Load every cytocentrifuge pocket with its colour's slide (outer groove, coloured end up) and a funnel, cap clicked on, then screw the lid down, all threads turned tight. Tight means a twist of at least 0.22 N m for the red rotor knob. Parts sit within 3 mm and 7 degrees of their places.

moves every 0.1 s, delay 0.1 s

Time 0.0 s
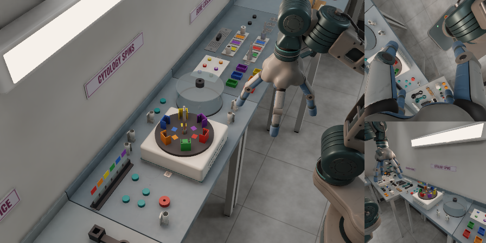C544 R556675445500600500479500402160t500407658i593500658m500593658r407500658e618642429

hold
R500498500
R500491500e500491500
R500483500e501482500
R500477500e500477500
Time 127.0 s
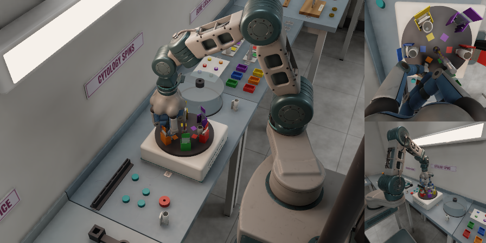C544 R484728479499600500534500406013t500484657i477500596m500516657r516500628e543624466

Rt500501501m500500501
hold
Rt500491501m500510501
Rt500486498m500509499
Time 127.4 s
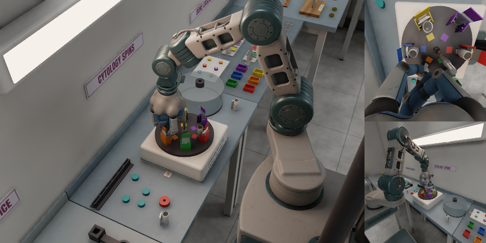C544 R484728479499600500534500406015t500482658i477500596m500517658r516500628e543624466

Rt500488496m500509499
Rt500495499m500506499
Rt500502501m500502500
hold
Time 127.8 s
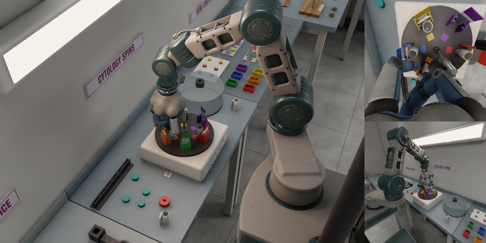C544 R484728479499600500534500406038t500470656i477500596m500527657r516500628e543624466

Rt500503501
hold
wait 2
R500496500
R500491500
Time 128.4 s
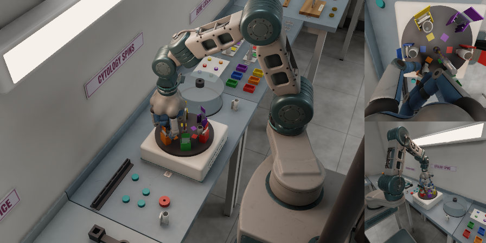C544 R484728479499600500534500406034t500474658i477500596m500527657r516500628e543624466

R500478500
R502466501
R507457506500503500500
R513456512500508500500
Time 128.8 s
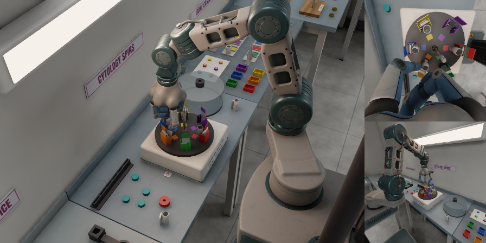C544 R484717479499600500534500406034t500474658i477500596m500527657r516500628e547622465

R526464524500516499500
R537475535500523499500
R545489542499527499500
R547500544500529500500
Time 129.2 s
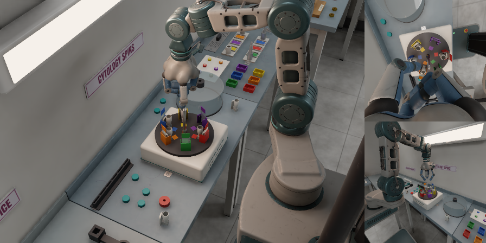C544 R496704490499600500508500400034t500474658i477500596m500527657r516500628e560619464

R548513544500530499500
R548525544500530499500
R548538545500529499500
R548547545500529500500e506508523
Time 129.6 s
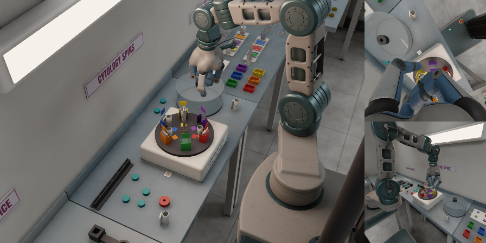C544 R514709507499600500470500405034t500474658i477500596m500527657r516500628e568619467

R548551545501529500500e504512530
R548551544501529500500
R543547541501527500500
R537542535501523500500
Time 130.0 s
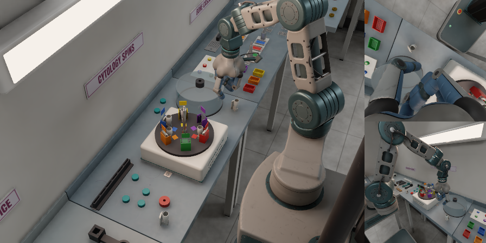C544 R537732528500600499430499429034t500474658i477500596m500527657r516500628e570623479

R525529524501516500500
R513515513501508500500
R504505505501503499500
hold
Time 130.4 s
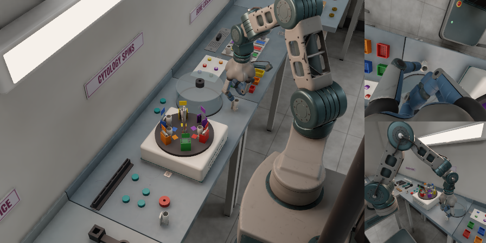C544 R546742537500600499417499444034t500474658i477500596m500527657r516500628e571629489

R499500500501500500500
R499500500
hold
hold
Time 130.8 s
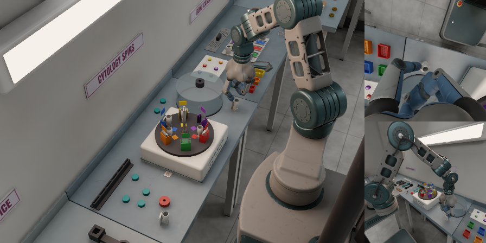C544 R546743537500600500417500445034t500474658i477500596m500527657r516500628e571629489

hold
R499504500
R499509500500499500500
R499512500
R500512499
R500510500
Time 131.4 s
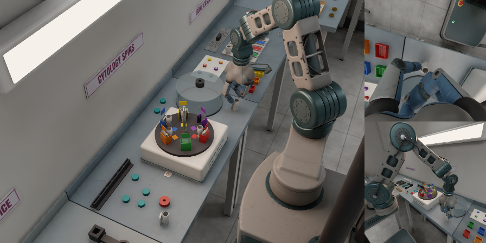C544 R546745537500600500417500444034t500474658i477500596m500527657r516500628e569630491

R500508500
R500505500
hold
R500500500
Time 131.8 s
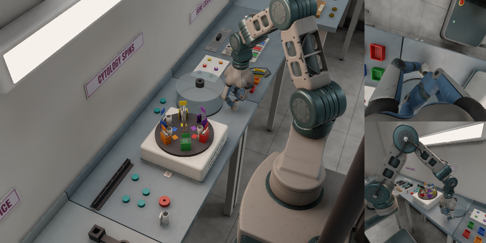C544 R546749537500600500417500444034t500474658i477500596m500527657r516500628e569632493

hold
Rt500511500m500491501
hold
Rm500491500
hold
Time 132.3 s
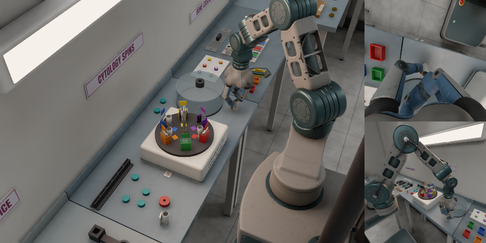C544 R546749537500600500417500444025t500479658i477500596m500523658r516500628e568632493

Rm500495499
Rt500502499m500493498
Rt500503498m500491497
Rt500504498m500490496
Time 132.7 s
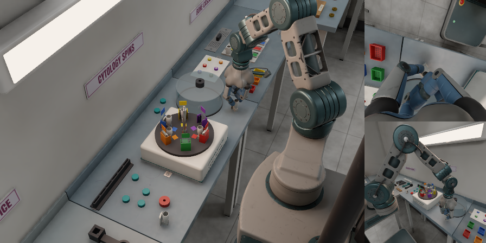C544 R546749537500600500417500444016t500483658i477500596m500518658r516500628e569632493

Rt500505497m500489495
Rt500506497m500489494
hold
hold
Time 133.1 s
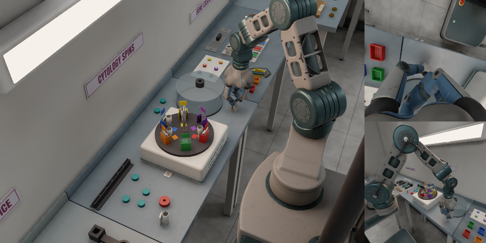C544 R546749537500600500417500444014t500483658i477500596m500516658r516500628e569632493

R498494497500502500500
R494486493500506500500
R485469484500515500500
R477454475499524499500
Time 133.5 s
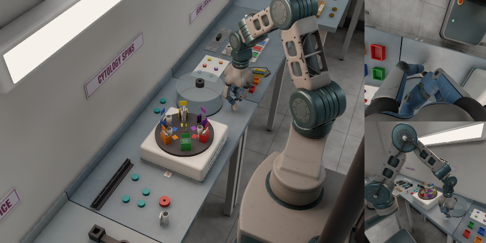C544 R545747536500600500415500447014t500483658i477500596m500516658r516500628e569630491

R470443468500531500500
R468440464500535500500
R467439463499537500500
R466441462498537500500e507491469
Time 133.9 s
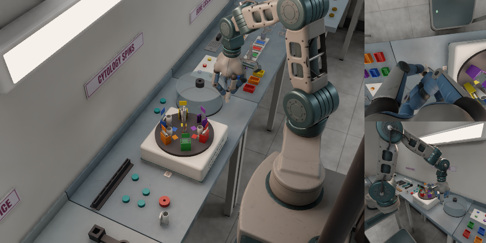C544 R533725524500600501401500486014t500483658i477500596m500516658r516500628e570620474

R465450462498536500500
R466462462499536500500
R465478463499536500500
R467492464499535500500
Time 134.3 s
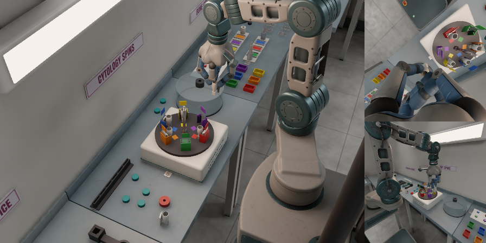C544 R520704508500600501408499538014t500483658i477500596m500516658r516500628e572617462

R473504470499529500500
R480512478499522500500
R489525488499513500500
R496535495
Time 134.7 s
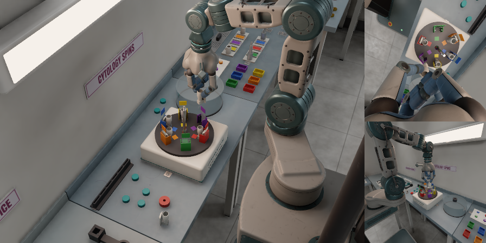C544 R508704495500600500432500573014t500483658i477500596m500516658r516500628e567617460

R499530499
R500519500500500501500
R500509500
hold
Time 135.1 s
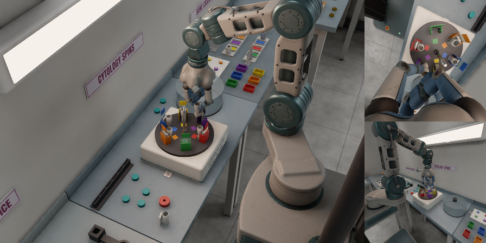C544 R507715494500600500435500576014t500483658i477500596m500516658r516500628e563618462

hold
hold
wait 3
R503502502500498500500
R505505503501496499500
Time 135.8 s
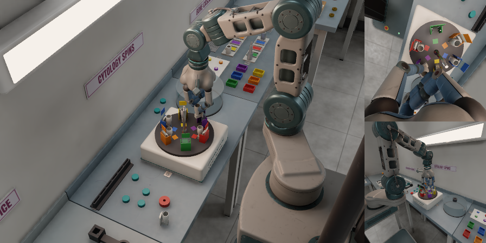C544 R507716494500600500435500576014t500483658i477500596m500516658r516500628e562618462

R504507503
R501509501500498500500
R500512500
R500515500
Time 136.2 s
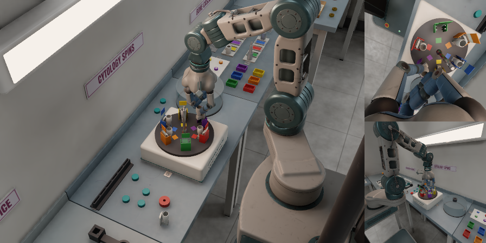C544 R508720495500600500432500573014t500483658i477500596m500516658r516500628e562618463

R500515499
R500515499
R500512500
R500508500
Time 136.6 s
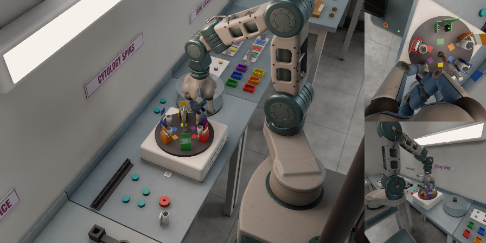C544 R508726495500600500432500573014t500483658i477500596m500516658r516500628e559618465

R500504500
hold
hold
hold
Rt500486500m500509500
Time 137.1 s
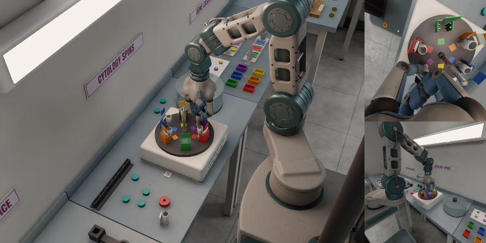C544 R508728495500600500432500573014t500483658i477500596m500516658r516500628e557619466

Rt500486497m500509499
Rt500488496
Rt500496500m500509500
Rt500502502m500505501
